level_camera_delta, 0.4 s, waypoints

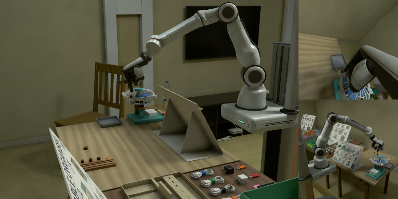R -105 407 1764, -1 100 0, -93 -1 38, 0, tips 30 63 114, 25 68 177, 9 62 105, -14 57 94, -31 55 85. Base. Camera 631, 0 26 97, 100 1 0

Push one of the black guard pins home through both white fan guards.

R495508495500500499500t500500500i500500500m500500500r500500500l500500500 B500500500
